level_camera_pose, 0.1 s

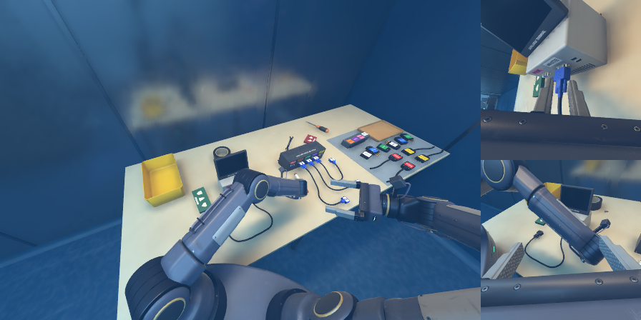R 304 461 290, -82 34 45, 49 3 87, 110. L 64 679 479, -87 38 31, 46 86 23, 20. Base. Camera 1605, 0 71 70, 100 0 0
R576615322418534545549503587110 L516670370413538531546586523020 B500500500

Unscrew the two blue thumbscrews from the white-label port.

L516672371409532528538591518020
